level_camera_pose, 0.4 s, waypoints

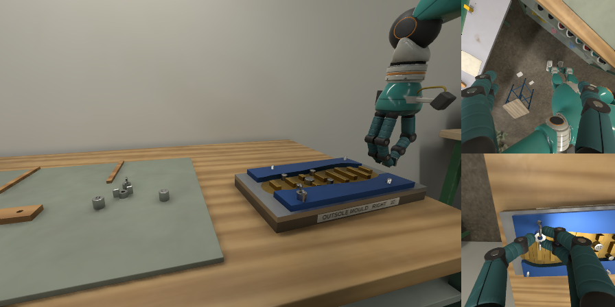R 325 134 437, 1 100 0, -95 1 -32, 8, tips 0 -13 145, 12 13 146, -12 11 145. L -387 -250 -177, 0 100 0, 70 0 72, 126, tips 0 75 145, 12 -74 147, -12 -74 147. Base. Head -46 16. Camera 1067, 0 28 96, 100 0 0
R581533359501600500405501468008t500500500i500500500m500500500 L403437206500600500570500572126t500500500i500500500m500500500 B500500500 E500500

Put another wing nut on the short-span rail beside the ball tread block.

R582539356501600500405501468000t500506498i500493497m500498499
